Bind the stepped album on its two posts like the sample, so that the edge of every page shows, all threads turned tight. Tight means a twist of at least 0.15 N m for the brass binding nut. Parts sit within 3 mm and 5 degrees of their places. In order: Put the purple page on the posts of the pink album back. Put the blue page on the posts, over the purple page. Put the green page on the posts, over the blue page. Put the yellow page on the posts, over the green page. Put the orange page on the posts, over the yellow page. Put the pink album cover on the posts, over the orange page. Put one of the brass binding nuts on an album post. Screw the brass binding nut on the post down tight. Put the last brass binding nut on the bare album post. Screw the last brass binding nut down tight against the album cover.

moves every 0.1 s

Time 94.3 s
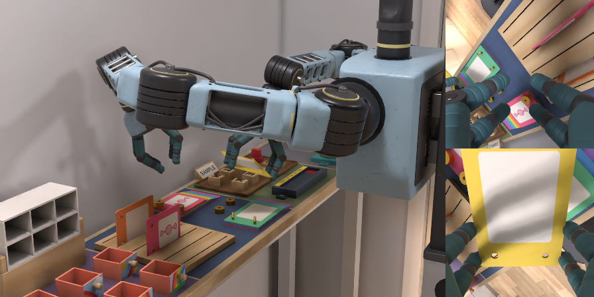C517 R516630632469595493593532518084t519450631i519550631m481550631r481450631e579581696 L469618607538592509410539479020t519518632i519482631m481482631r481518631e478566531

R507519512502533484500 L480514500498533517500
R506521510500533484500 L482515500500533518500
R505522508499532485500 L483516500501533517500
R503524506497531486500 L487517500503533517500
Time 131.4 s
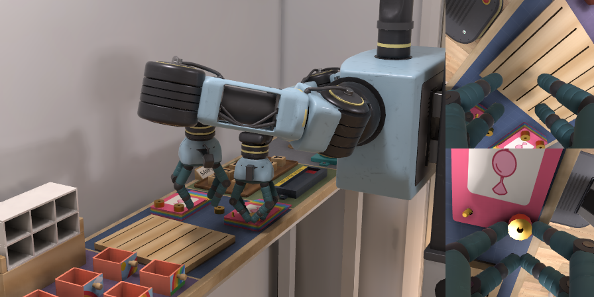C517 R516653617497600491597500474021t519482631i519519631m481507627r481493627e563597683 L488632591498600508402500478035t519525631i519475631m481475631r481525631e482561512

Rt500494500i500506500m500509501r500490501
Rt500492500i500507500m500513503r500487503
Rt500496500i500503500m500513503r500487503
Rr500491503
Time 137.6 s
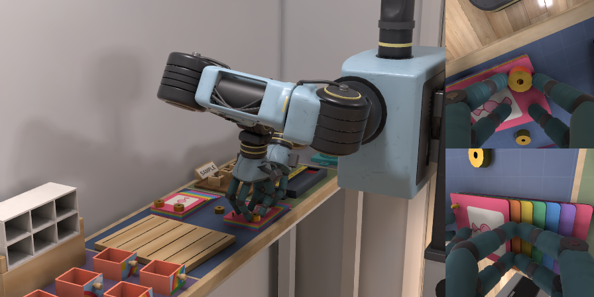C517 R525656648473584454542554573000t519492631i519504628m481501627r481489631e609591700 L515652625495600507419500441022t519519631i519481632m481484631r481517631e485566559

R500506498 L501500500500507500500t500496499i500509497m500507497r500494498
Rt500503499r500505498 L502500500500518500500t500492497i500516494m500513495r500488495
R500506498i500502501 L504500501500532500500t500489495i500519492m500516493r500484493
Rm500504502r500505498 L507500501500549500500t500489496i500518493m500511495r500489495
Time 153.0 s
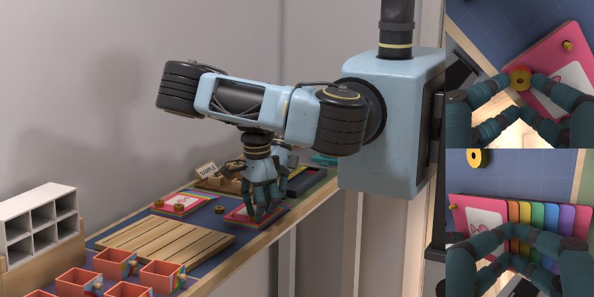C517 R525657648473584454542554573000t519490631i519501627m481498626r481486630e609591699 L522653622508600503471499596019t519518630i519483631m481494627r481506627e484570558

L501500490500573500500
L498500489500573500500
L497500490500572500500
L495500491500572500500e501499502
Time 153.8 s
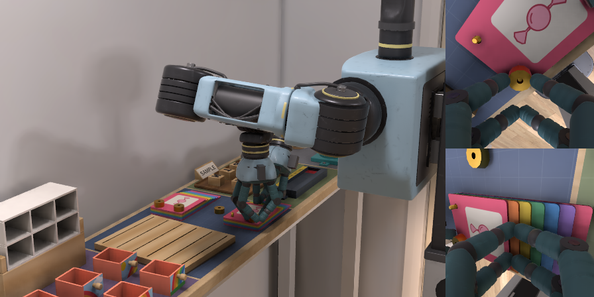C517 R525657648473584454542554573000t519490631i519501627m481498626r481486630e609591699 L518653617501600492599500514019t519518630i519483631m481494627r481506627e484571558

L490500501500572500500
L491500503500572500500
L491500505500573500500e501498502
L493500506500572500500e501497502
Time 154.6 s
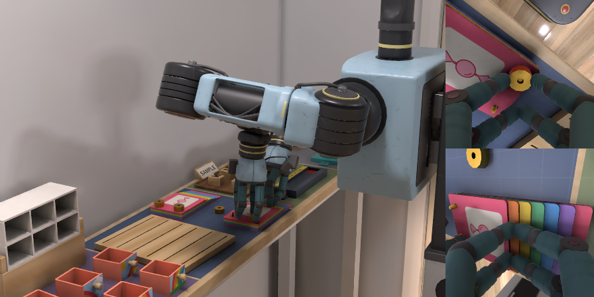C517 R525657648473584454542554573000t519490631i519501627m481498626r481486630e609591699 L513653621491600500500500400019t519518630i519483631m481494627r481506627e484570558

L501500507500551500500t500492497i500515494m500504498r500496498
L501500504500531500500t500497499i500505498m500501499r500499499
Lt500501500i500499500m500499500r500501500
L500500499500503500500t500503500i500497500m500497500r500503500
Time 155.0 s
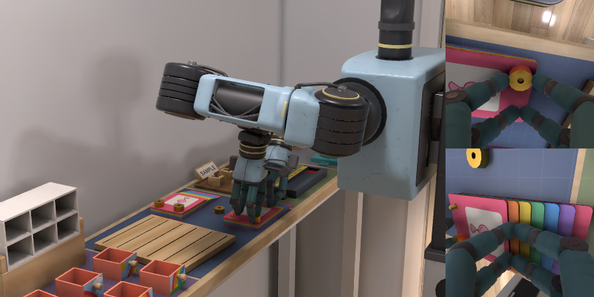C517 R525657648473584454542554573000t519490631i519501627m481498626r481486630e609591699 L513653623492600503465500406022t519520631i519482631m481493627r481507627e484570558

L500500499500496500500t500505500i500495500m500495501r500505501
L499499497500483500500t500506500i500493499m500488502r500511502
L499499495500469500500t500503500i500495500m500488503r500512503
L499498492500451500500i500498500m500489503r500511503
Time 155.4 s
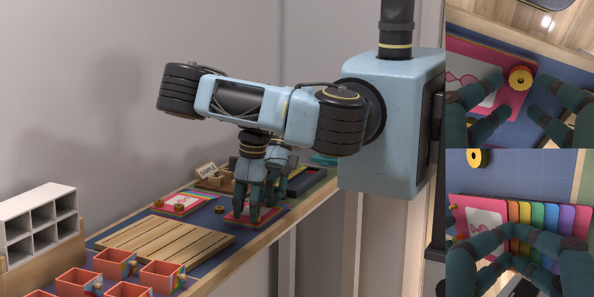C517 R525657648473584454542554573000t519490631i519501627m481498626r481486630e609591700 L513652622491600501487500401033t519525631i519476631m481482629r481518629e484570558

L501498490500439500500t500499500m500493502r500507502
L503498490500431500500r500504501e500498500
L505499490500428500500r500503501e500498500
L506500491500428501500
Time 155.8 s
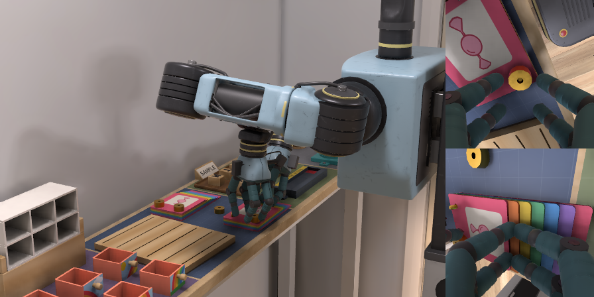C517 R525657648473584454542554573000t519490631i519501627m481498626r481486630e609591699 L514652619494600495563500422032t519524631i519476631m481477631r481523631e484570558

R501507498 L507500492500428500500m500499500
L509500495500428500500
L510500497500427500500
L510500499500427500500
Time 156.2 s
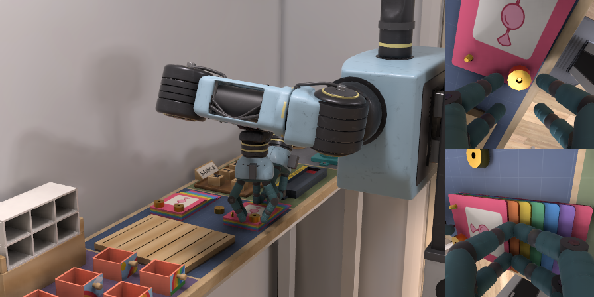C517 R525657648473584453542554573000t519490631i519501627m481498626r481485630e609591699 L517652617500600492600500498032t519524631i519476631m481476631r481524631e484571558

L510500501500427500500e500500500
L509500503500428500500e500499500
L508500505500428500500e500496499
L507500507500428500500
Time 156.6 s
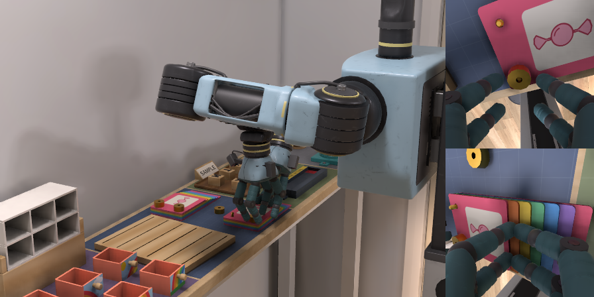C517 R525657648473584453542554573000t519490631i519501626m481498626r481485630e609591699 L520652618506600494574500567032t519524631i519476631m481476631r481524631e484571558

L505500508500427500500
L503500509500427500500
L500500509500427500500
R501506498 L498500509500428500500
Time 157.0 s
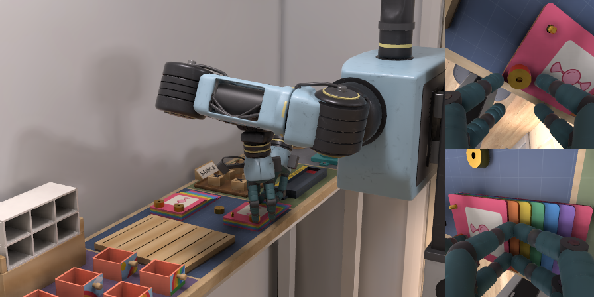C517 R525657648473584453542554573000t519490631i519501627m481498626r481485630e609591699 L522652622508600501486500599032t519524631i519476631m481476631r481524631e484570558

L496500509500428500500
L494500508500428500500
L493500507500427500500e503491504
L492500505500427500500
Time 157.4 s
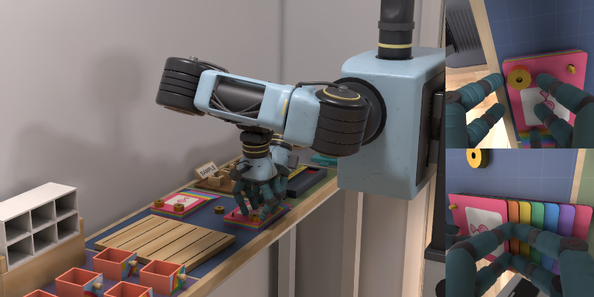C517 R525657648473584454542554573000t519490631i519501627m481498626r481486630e609591700 L520652625505600507415500553032t519524631i519476631m481476631r481524631e484568558

L491500503500427500500
L490501500500427500500
R501507498 L489502498500429500500
L491502497500437501500
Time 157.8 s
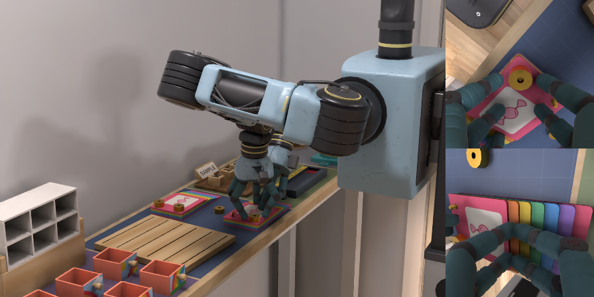C517 R525657648473584454542554573000t519490631i519501627m481498626r481485630e609591699 L516653625498600508404500471032t519524631i519476631m481476631r481524631e485566559

L493502497500449501500
L496502497500468500500
L498501498500484500500
hold
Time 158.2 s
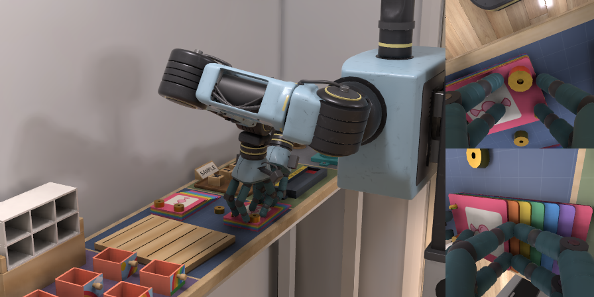C517 R525657648473584453542554573000t519490631i519501627m481498626r481485630e609591699 L515653625495600507421500438032t519524631i519476631m481476631r481524631e486565560

hold
hold
L500499499501501500500t500496501i500505500m500504501r500494500
L500498499501502500500
L500498499500502500500t500495500i500505500m500505500r500494500
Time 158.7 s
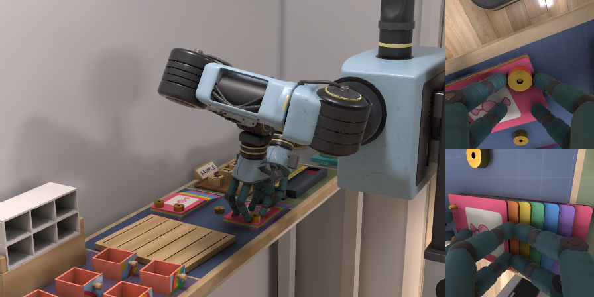C517 R525657648473584453542554573000t519490631i519501627m481498626r481485630e609591699 L515653625494600507421500438025t519521632i519480631m481479632r481519631e485565560

L500499500500503500500t500494500i500505500m500506500r500495500
L501500500500504500500t500495498i500506498m500507498r500494498
L501500500500507500500t500492497i500512496m500512496r500488496
L502500501500516500500t500488495i500518492m500516493r500484493
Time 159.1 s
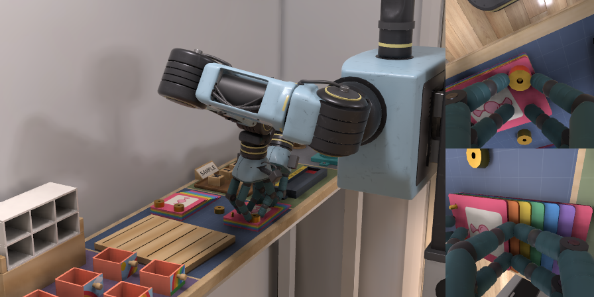C517 R525657648473584453542554573000t519490631i519501627m481498626r481485630e609591699 L515653625495600507418500443020t519518631i519482631m481489629r481510629e485565560

L504500501500527500500i500518493
L506500502500541500500t500488496i500519493m500509496r500491496e499502499
L507500501500551500500e499502499
L508500500500557500500i500518493e499503499
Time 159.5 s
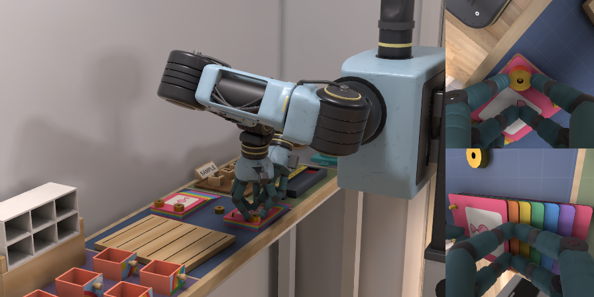C517 R525657648473584453542554573000t519490631i519501627m481498626r481485630e609591699 L517653626498600509401499489019t519518631i519483631m481494627r481506627e485566560

L508500499500559500500e499504499
L508500498500559500500
L508500496500560500500
L507500494500560500500
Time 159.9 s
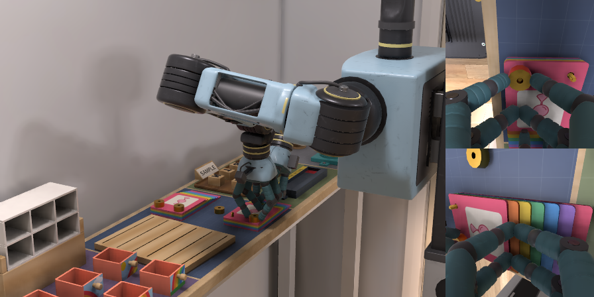C517 R525657648473584453542554573000t519490631i519501627m481498626r481485630e609591699 L520653625504600508418499557019t519517631i519483631m481494627r481506627e485567559

L506500493500559500500
L504500494500552500500
L503500494500542499500
L501500496500527500500
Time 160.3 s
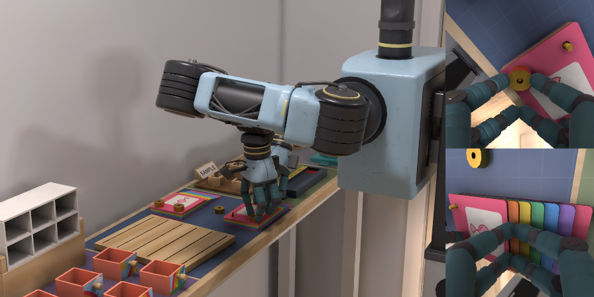C517 R525657648473584454542554573000t519490631i519501627m481498626r481485630e609591699 L521653623508600504463499593019t519517631i519483631m481494627r481506627e484569558

hold
hold
hold
hold
hold
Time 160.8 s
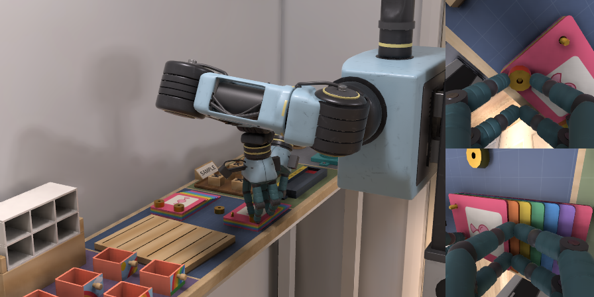C517 R525657648473584454542554573000t519490631i519501627m481498626r481485630e609591699 L522653623508600503469499595019t519517631i519483631m481494627r481506627e484570558

L500500498500509500500t500485494i500524489m500511494r500489494
L501500497500520500500t500475487i500537477m500525483r500476483
L501499495500532499500t499468481i500546465m500533473r500467473
L500499494500540499500t499468481i500546464m500533473r500467472
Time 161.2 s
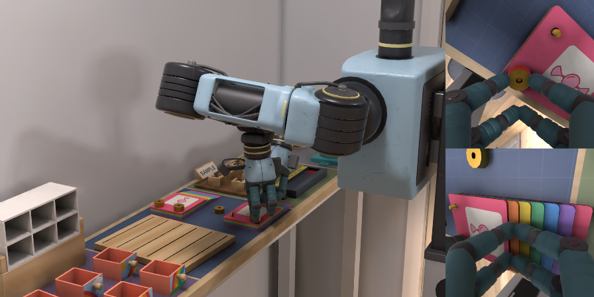C517 R525657648473584453542554573000t519490631i519501627m481498626r481485630e609591699 L522653622508600502488499599017t519516630i519483631m481495627r481505627e484570558

L499500493500545500500
L498503493500547500500t500473484i500540469
L497503493501547500500e500501500
L496503494501547499500
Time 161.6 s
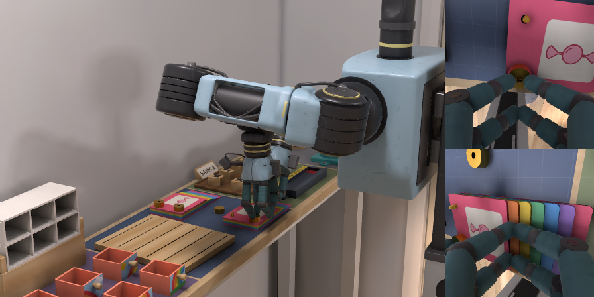C517 R525657648473584454542554573000t519490631i519501627m481498626r481485630e609591699 L521652619507600497547499588007t518511628i519488629m481495627r481504626e484571558

L495503494500547499500
L495503495500547499500
L494503496500547499500
L494503497500547499500
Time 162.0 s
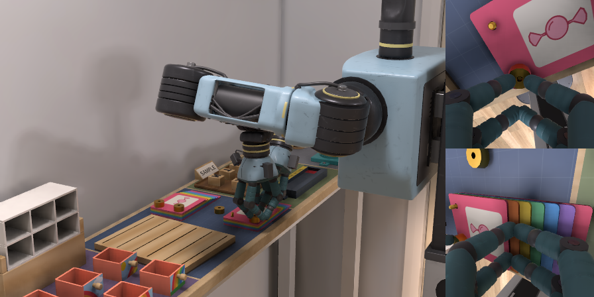C517 R525657648473584454542554573000t519490631i519501627m481498626r481485630e609591699 L520652617505600493587499550007t518512628i519488629m481495627r481504626e484571558

L493503498500547499500
L493503499500548499500
L493503500500548499500
L493503501500547500500e501498502
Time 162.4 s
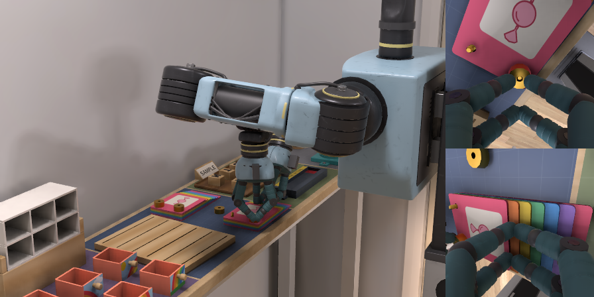C517 R525657648473584454542554573000t519490631i519501627m481498626r481486630e609591699 L517652617501600492600499496007t518512628i519488629m481495627r481504626e484571558

L494503501500541500500
L496503502500534500500
L497503501500521499500
L499503501500511499500
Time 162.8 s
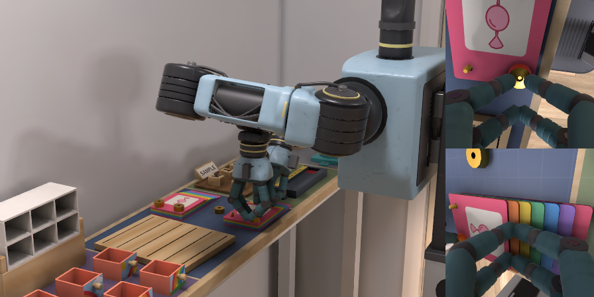C517 R525657648473584454542554573000t519490631i519501627m481498626r481486630e609591699 L515652617498600492592499461007t519512628i519488629m481495627r481504626e484570558

hold
hold
hold
L499503501500512500500
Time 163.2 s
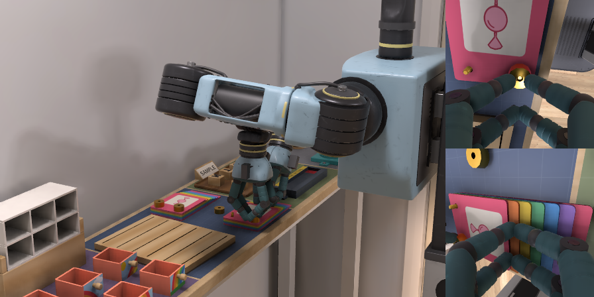C517 R525657648473584454542554573000t519490631i519501627m481498626r481486630e609591699 L515652617498600493591499459007t519512628i519488629m481495627r481504626e484571558

L498503502500522500500
L498503502500521500500
hold
hold
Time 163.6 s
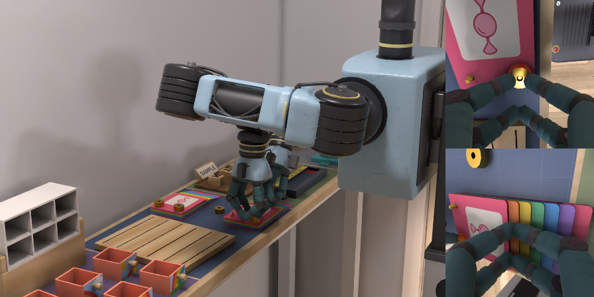C517 R525657648473584454542554573000t519491631i519501627m481498626r481486630e609591699 L515652617496600493582500443008t519512628i519488629m481495627r481504626e484571558

hold
hold
L500500500500500500500
hold
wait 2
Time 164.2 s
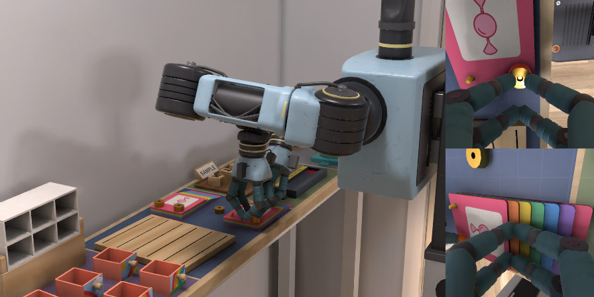C517 R525657648473584454542554573000t519490631i519501627m481498626r481485630e609591699 L514652618496600493581500442007t519512628i519488629m481495627r481504626e484570558

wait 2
Lm500532473r500468472
Lm500531473r500469472
Lt500474484i500539469m500530474r500471474
L501502500500499500500t500482491i500529482m500519486r500482486
L501503500500497500500t500500499i500506497m500495500r500506500
Lt500511503i500489502m500478505r500522505
L501502500t500513503i500486502m500477505r500523505
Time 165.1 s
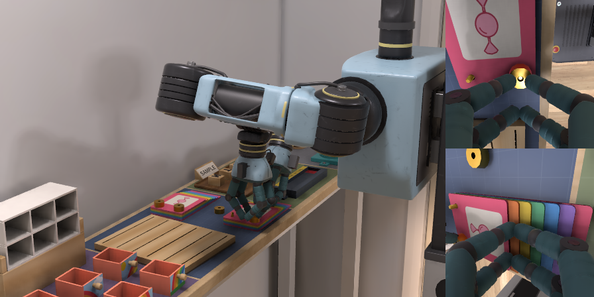C517 R525657648473584454542554573000t519490631i519501627m481498626r481486630e609591699 L514652618496600493583500444008t518513628i519489628m481490627r481510627e484571558

L502500500t500515503i500483503m500483504r500517504
L501497499t500513502i500487501
L500490499t500503500i500497500m500498500r500502500
L499486499500498500500t500499500r500501500
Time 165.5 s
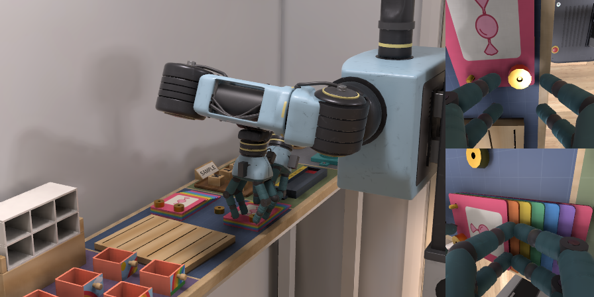C517 R525657648473584454542554573000t519490631i519501627m481498626r481485630e609591699 L515652618496600493583500444039t518528631i519473631m481474631r481526631e484570558

L498489502500491500500i500502500
L497493506500481500500t500498500r500499500
L495496510499469500500m500501500
L493497513500461500500
